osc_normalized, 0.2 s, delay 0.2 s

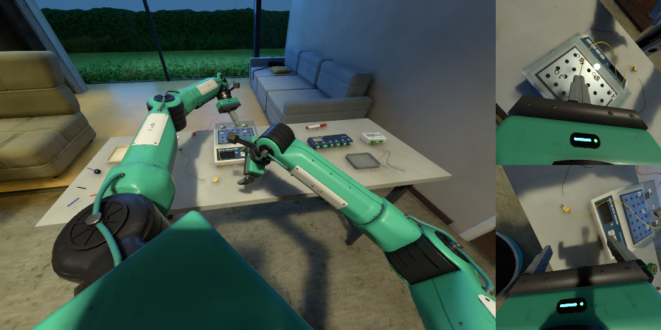R 417 361 123, 6 61 -79, 71 53 47, 110. L 623 597 119, -9 -68 -73, -99 0 13, 0. Camera 117 60 513, 54 50 -67, 68 -74 0

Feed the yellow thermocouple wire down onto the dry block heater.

[0.000, 0.000, 0.000, 0.000, 0.000, 0.000, -1.00, 0.002, 0.014, 0.037, 0.022, -0.011, -0.018, 0.69]
